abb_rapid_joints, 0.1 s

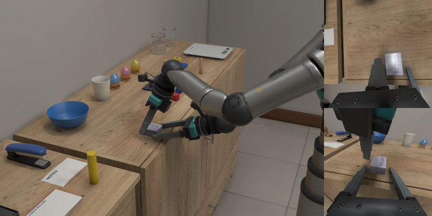R joints 38 -10 -75 59 -41 -58 -90, 539 156 14, 95 12 -29, 12 -99 0, 66. L joints 53 26 -48 73 -149 84 29, 578 201 35, 39 16 -91, 0 -99 -17, 0. Torso joints 241. Camera 23 1262 706, 37 -81 -44, -91 -41 -1
T_ROB_R: MoveAbsJ [38.4,-9.7,-75.2,58.6,-40.5,-57.7,-89.8], vmax, fine, tool0;
T_ROB_R: g_MoveTo 66.0;
T_ROB_L: MoveAbsJ [52.8,25.6,-47.8,73.1,-148.9,84.3,28.9], vmax, fine, tool0;
T_ROB_L: g_MoveTo 0.0;
Set_torso [241.0];

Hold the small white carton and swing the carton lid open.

T_ROB_R: MoveAbsJ [38.4,-9.6,-75.2,58.6,-40.4,-57.6,-89.9], vmax, fine, tool0;
T_ROB_L: MoveAbsJ [52.8,25.7,-47.8,73.1,-148.9,84.2,28.8], vmax, fine, tool0;
T_ROB_L: g_MoveTo 0.2;
